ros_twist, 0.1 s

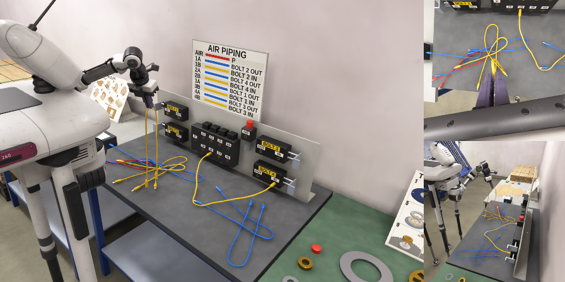R 605 114 1246, 36 11 -93, 28 -96 0, 5. Base. Camera -150 -853 1705, 69 57 -46, 65 -76 4

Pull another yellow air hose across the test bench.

twist: {linear: {x: -0.076, y: -0.183, z: -0.028}, angular: {x: 0.03, y: 0.02, z: -0.44}}
gripper: {position: 0.000}
cmd_vel: {linear: {x: 0.000, y: 0.000}, angular: {z: 0.00}}
